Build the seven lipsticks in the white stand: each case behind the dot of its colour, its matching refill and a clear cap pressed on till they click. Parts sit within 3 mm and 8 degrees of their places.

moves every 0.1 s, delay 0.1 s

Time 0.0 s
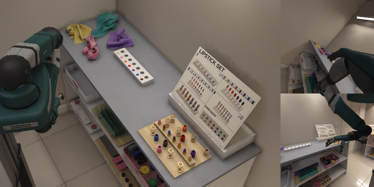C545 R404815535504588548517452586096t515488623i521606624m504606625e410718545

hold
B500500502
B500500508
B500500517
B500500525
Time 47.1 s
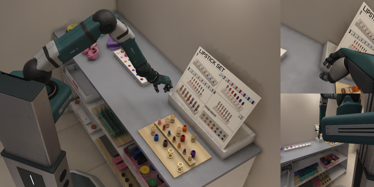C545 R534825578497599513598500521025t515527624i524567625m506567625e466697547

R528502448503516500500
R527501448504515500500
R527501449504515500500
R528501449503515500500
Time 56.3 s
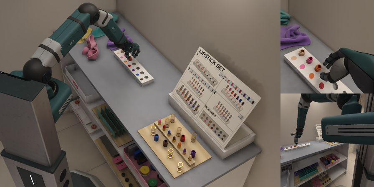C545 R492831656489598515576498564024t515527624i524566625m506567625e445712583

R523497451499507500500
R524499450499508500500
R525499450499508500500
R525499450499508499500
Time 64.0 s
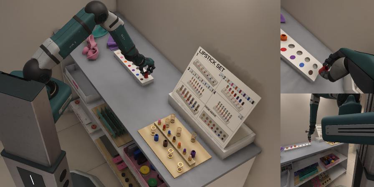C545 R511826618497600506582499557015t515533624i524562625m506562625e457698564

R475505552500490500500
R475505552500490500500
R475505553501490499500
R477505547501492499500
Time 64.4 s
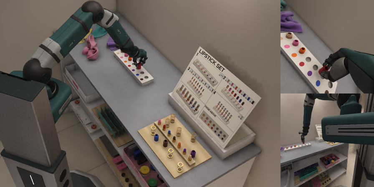C545 R501828639496600505573499569015t515533624i524562625m506562625e451704574

R481506536500494500500
R488506523500496500500
R494507511
R498506503
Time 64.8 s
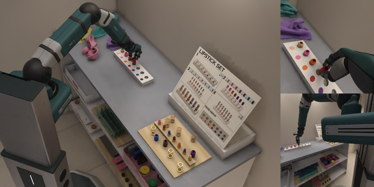C545 R495831652496600505567499575015t515533624i524562625m506562625e447710581

R500503501
R500501500
hold
hold
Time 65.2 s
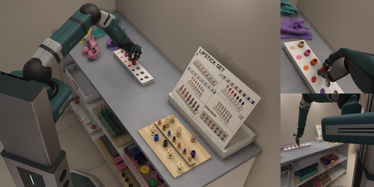C545 R495832653496600505567499575015t515533624i524562625m506562625e447712582

hold
R499501500
R499503500
R499506499
R500507499
R500508500
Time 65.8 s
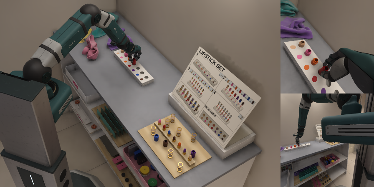C545 R495833653496600505567499575015t515533624i524562625m506562625e447713582

R500509500
R500508500
R500506500
hold
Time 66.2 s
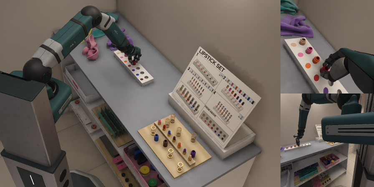C545 R495837653496600505567499574015t515533624i524562625m506562625e448715583

R500501500
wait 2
Rt501510497i500494499m499494498
R500500500t500504499i500498499m500498499
R500499500t500499500i500501500m500501500
R500497500t500497500i499503500m500503500
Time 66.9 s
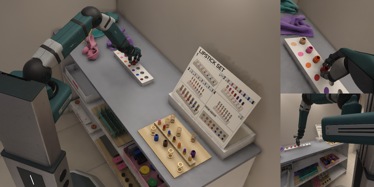C545 R495837653496600505567499574016t515532624i524563625m506563625e448716583

R500492500t500496500i499504500m500504500
R500486498
R504481490500502500500i500502500
R509479480500504500500t500499500
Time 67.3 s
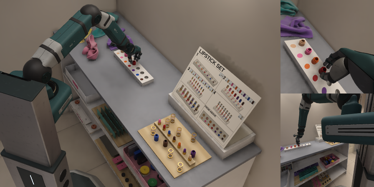C545 R495833652496600505567499574024t515528624i523567625m506567625e447713582

R516483466500507501500t500499500
R521489456500509501500
R524495450501510501500
R524498449501511501500
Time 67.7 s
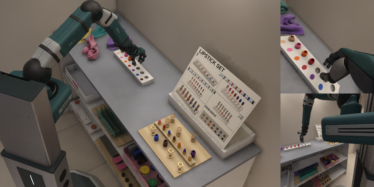C545 R500827640496600506573499568025t515527624i523567625m506567625e450704576

R524499449500511501500
R525500448500511501500
R525500448500512501500
R525500448501512501500
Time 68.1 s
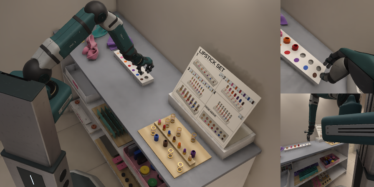C545 R511827616496600508584499554025t515527624i523567625m506567625e456699566

R525500448501512500500
R524501447500512500500
R524500447500512501500
R525500448500512501500
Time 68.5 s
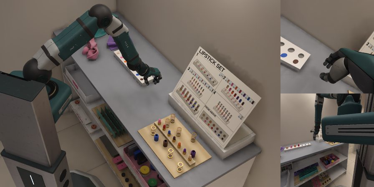C545 R520827595497599510593499538025t515527624i523567625m506567625e462697556

R525500448501512500500
R525500448501513500500
R525499447501513500500
R524500447500512500500
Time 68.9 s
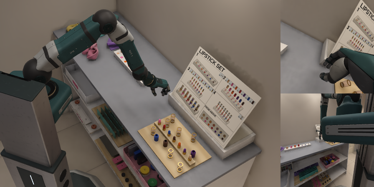C545 R530827574498599512598499520025t515527624i523567625m506567625e467696545

R524500447500512500500
R524500447501512500500
R524500447501512500500
R523500447501512500500
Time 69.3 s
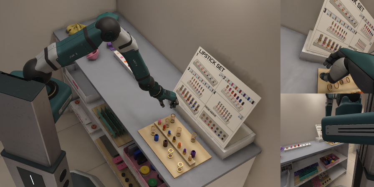C545 R540827552500599514600499503025t515527624i523567625m506567625e471697534

R523500447501512500500
R523500447501511500500
R524500447500511500500
R524499447501511500500
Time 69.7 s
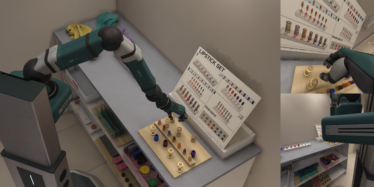C545 R548827534502599515599500488025t515527624i523567625m506567625e474699523

R523500447501511500500
R523499448500510499500
R523500447500510499500
R522500449501510500500
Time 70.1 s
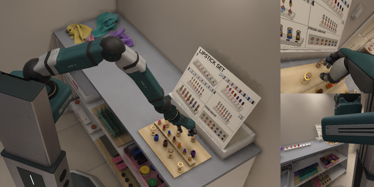C545 R559827510505599516596500471025t515527624i523567625m506567625e476704512

R518501456501508500500
R514501466500506499500
R509503479
R504505489
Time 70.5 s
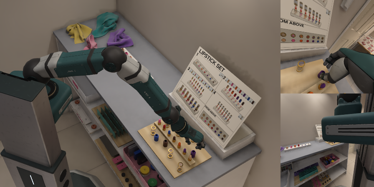C545 R566827493507598516592500461025t515527624i523567625m506567625e477710504

R501504495500501500500
R500502498
hold
hold
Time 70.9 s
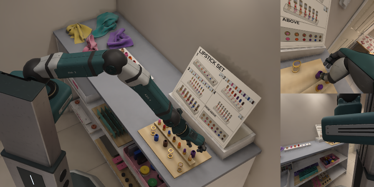C545 R567829492507598516591500460025t515527624i523567625m506567625e478712502

hold
R500509500
R500517499
R500522499
R500520500
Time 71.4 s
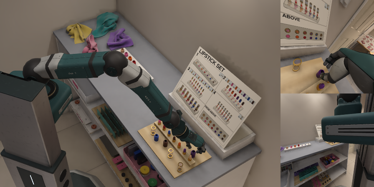C545 R567832492507598516591501460025t515527624i523567625m506567625e478715502

R500515500
R500508500
R500503500
hold
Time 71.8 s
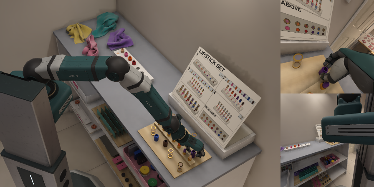C545 R567839491507598516591500460025t515527624i523567625m506567625e480720502

hold
Rt500504500i500495500m500495500
hold
Rt500504500i500495500m500495500
Rt500499500i500495500m500495500
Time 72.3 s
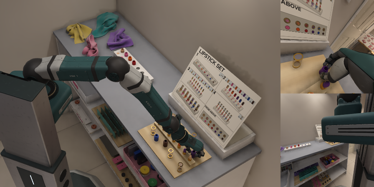C545 R567839492507598516591500460019t515529624i523564626m506564625e480720502

Rt500503499i500498499m500498499
Rt501511497i500496498m500497498
Rt502518495i499495498m500495497
Ri499494498m500494497
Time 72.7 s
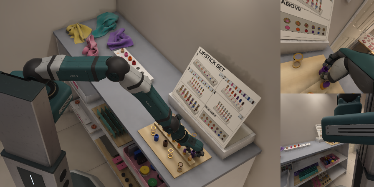C545 R567839492507598516591500460017t515530624i524561625m506562625e480720502

R500499500i499492498m500492497
R500493500
R500486500m499492497
R499476502
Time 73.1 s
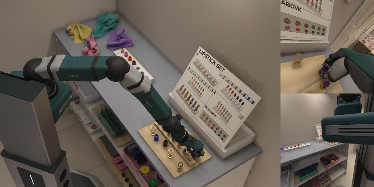C545 R567838492507598516591500460015t516532624i524561625m507562625e480719502

R497469506500499500500
R491470521499496500500
R484476536499493500500
R479485547500492500500
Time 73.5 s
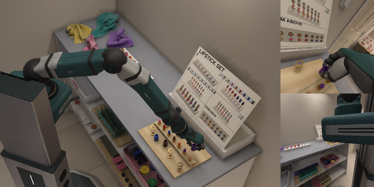C545 R565827495507598516592500462015t515532624i524561625m506561625e477709504

R478492550500492500500
R478497551500491501500
R478499552500490501500
R477500553500490501500
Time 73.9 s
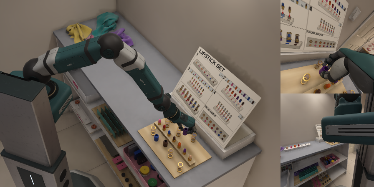C545 R557822515505599516596499473015t516532624i524561625m506561625e474700513

R477500552500490500500
R477501552500489500500
R478500553500489500500
R478500553500489500500
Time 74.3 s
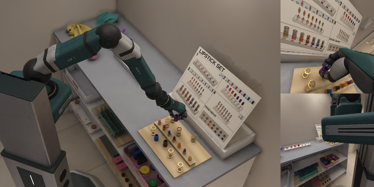C545 R547823536503599516599499488015t516532624i524561625m506561625e472696524

R477500553500489500500
R477500553500488500500
R477500553500488500500
R477500553500488500500
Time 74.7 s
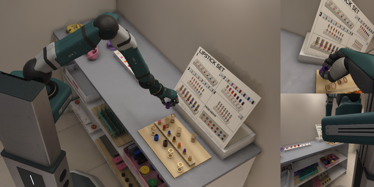C545 R538823557501599515600499504015t516532624i524561625m506561625e469694534

R476501553500489501500
R476501552500489501500
R477500553500488500500
R477500553500488499500
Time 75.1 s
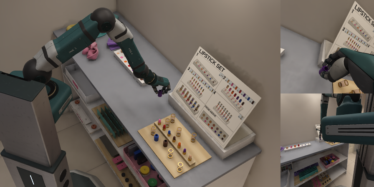C545 R529823578498599514598499521015t516532624i524561625m506561625e465694545

R476500552500488500500
R476500552500489500500
R476500553500489500500
R476500552500489500500
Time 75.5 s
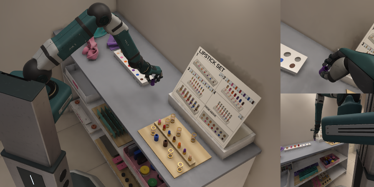C545 R520823600496599513593499537015t516532624i524561625m506561625e460695556

R476500552500489500500
R476500552500489499500
R476502552500489499500
R476505552500490500500
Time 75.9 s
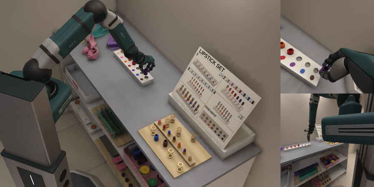C545 R511823621494599512586499552015t516532624i524561625m506561625e455698566

R477510549500491500500
R483515537501493500500t500515495i498492497m500494497
R489518523501496500500
R494515511
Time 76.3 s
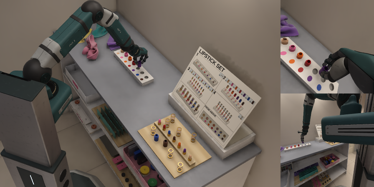C545 R502827640493599510578499562015t515532624i524561625m506561625e451705575

R498510504
R499505501
R500502500
hold
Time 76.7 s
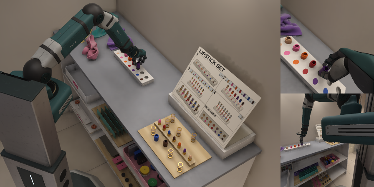C545 R501832643493599511577499563015t515532624i524561625m506562625e451709578

hold
hold
R499502499
R499503499500501501500
R499505499
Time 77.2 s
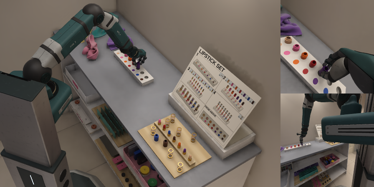C545 R501832643493599511577499563015t515532624i524561625m506562625e451709578

R500507500
R500509500
R500509500
R500508500
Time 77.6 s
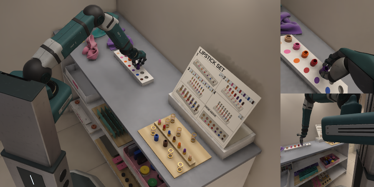C545 R501835643492599511578499563015t515532624i524561625m506562625e451712578

R500506500
hold
R499501499
hold
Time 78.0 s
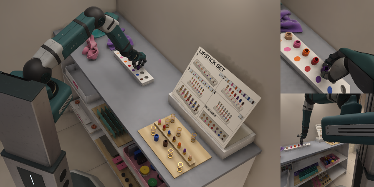C545 R501837643492599511578499563015t514532624i524561625m506562625e452714579

hold
Rt502511497i498493498m500494498
Rt501504499i499498499m500498499
R500500500t500499500i500501500m500501500
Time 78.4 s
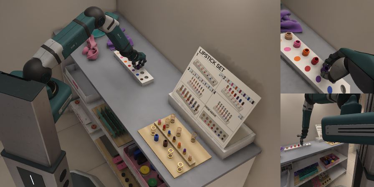C545 R501838643492599511578499563015t515532624i524562625m506563625e452714579

Rt500497500i501503500m500503500
Rt500497500m500503500
Ri500502500
Ri500502500
Rt500498500
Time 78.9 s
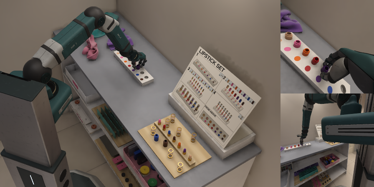C545 R501838643492599511578499563022t515529624i524566625m506566625e452714579

Rm500501500
R500499500t500498501i500501500
R500497500
R500491500
R500486498
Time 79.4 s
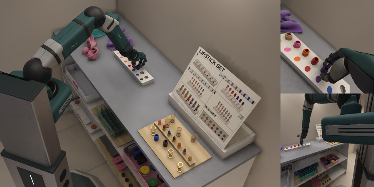C545 R501837643492599511578499563026t514526624i524567625m506567625e452713579

R502484488500501500500
R505484475499503500500
R508488461499504500500
R509493452499505499500
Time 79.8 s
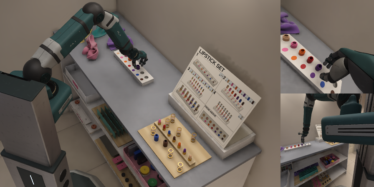C545 R502830636493599511580499561026t514526625i524567625m506567625e452706575

R511497446499506499500
R511499445498507499500
R512499445498507500500
R512499445498508500500
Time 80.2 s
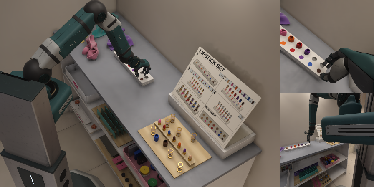C545 R506829614495599510585499553026t514526625i524567625m506567625e455699567

R512499445498508500500
R512499445498508499500
R512499444498509499500
R511499445498509500500
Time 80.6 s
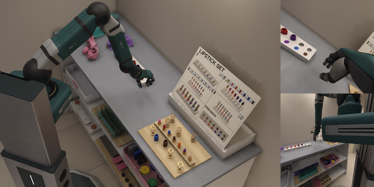C545 R510828591497600508591499542026t514526625i524567625m506567625e460695557

R512499444498509500500
R512500444498509500500
R512499444498510499500
R511499444498510499500
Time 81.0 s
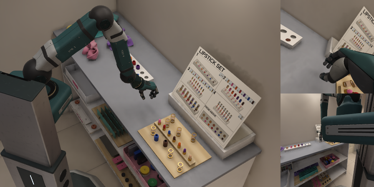C545 R514828569498600506596500530026t514526625i524567625m506567625e464692545

R511499444498510500500
R512499444498510500500
R512499444498510500500
R511499443498510500500
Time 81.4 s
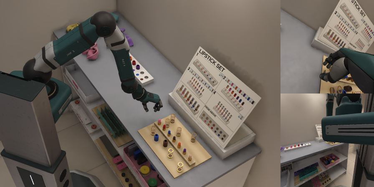C545 R519828546500600504599500515026t514526625i524567625m506567625e467691533

R511499443498511500500
R511499445498510500500
R509500453498508500500
R507501462498506500500
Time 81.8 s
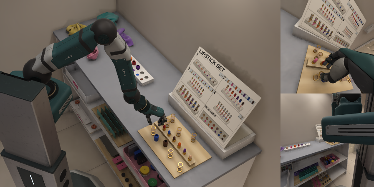C545 R523827524500600501600500501026t514526625i524567625m506567625e468690520

R504503476499504500500
R502505488
R501504495
R500502498
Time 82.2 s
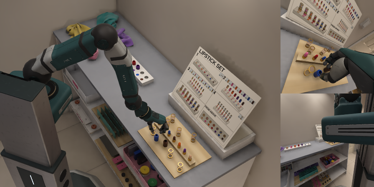C545 R524829516500600500600500496026t514526625i524567625m506567625e469692514

hold
hold
hold
R500509500
R500517500
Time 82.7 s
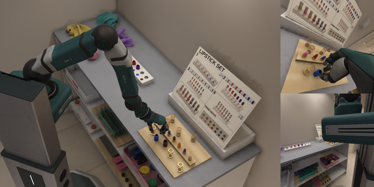C545 R524829515500600500600500496026t514526625i524567625m506567625e469692514

R500522500
R500520500
R500514500
R500508500
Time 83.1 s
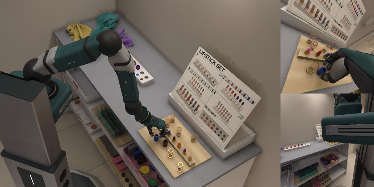C545 R524837515500600500600500496026t514526625i524567625m506567625e473699514

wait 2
R500500500
hold
Rt501506500i499495500m500496500
hold
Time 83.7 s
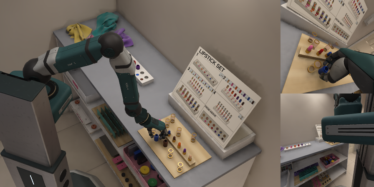C545 R524839515500600500600500496026t514526625i524567625m506567625e474701514

Rt500506500i500495500m500496500
Rt500501500i500499500m500495500
hold
Rt501508498i499496499m500498499
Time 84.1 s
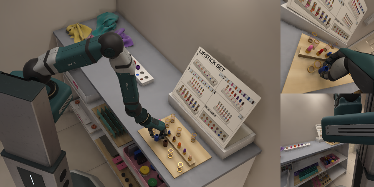C545 R524839515500600500600500496018t515530625i524563626m506563625e474701514

Rt501514496i499494498m500497498
hold
R500499500t501513496i499494498m500495498
R500493500
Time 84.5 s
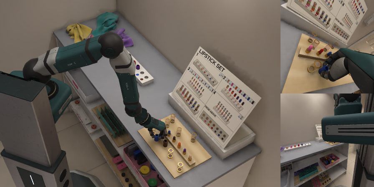C545 R524839515500600500600500496015t515532624i524563625m506563625e474701514

R500485500
R500475500
R500466502
R498459509500498500500
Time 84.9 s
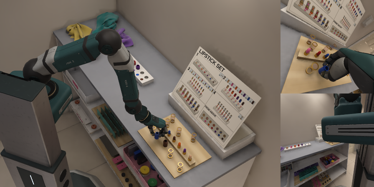C545 R524835515500600500600500496015t515533624i524563625m506563625e472696514

R497459520500496500500
R494473536500492500500t502512496i499493498m500494497
R492489550500488500500t502514496i499492498
R492500557500487500500t502516495m499493497
